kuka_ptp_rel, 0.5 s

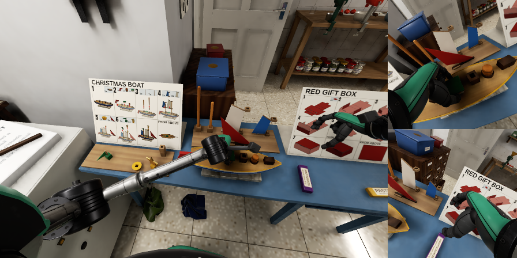R joints 20 39 -1 91 57 -67 0, 547 -333 199, 5 29 -95, 99 10 9, 68, tips 15 5 124, 24 86 126, 6 90 125, -10 40 66, -22 39 60. L joints 29 18 -56 101 3 -71 70, 466 -32 101, 6 -24 -97, -100 -9 -4, 26, tips 15 -17 124, 14 -71 126, 7 -45 63, -11 -43 56, -22 -42 51. Torso joints 354. Base. Head 12 45. Camera 93 17 631, 67 15 -73, 21 -98 -1

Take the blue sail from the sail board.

R: PTP_REL {A1 15.42, A2 -9.65, A3 -19.96, A4 -6.24, A5 -28.85, A6 0.32, A7 10.14}
R: GRIP(37.5)
R: SET_thumb({thumb_x -0.1, thumb_y 9.2, thumb_z 0.0})
R: SET_index({index_x 0.4, index_y -10.6, index_z 0.1})
R: SET_middle({middle_x 0.0, middle_y -12.3, middle_z 0.1})
L: GRIP(48.4)
L: SET_thumb({thumb_x 1.2, thumb_y 15.1, thumb_z -0.9})
L: SET_index({index_x 1.0, index_y -12.3, index_z 0.1})
L: SET_middle({middle_x -1.0, middle_y 1.1, middle_z 9.4})
L: SET_ring({ring_x 0.3, ring_y 2.6, ring_z 6.5})
L: SET_little({little_x 0.4, little_y 1.9, little_z 4.9})
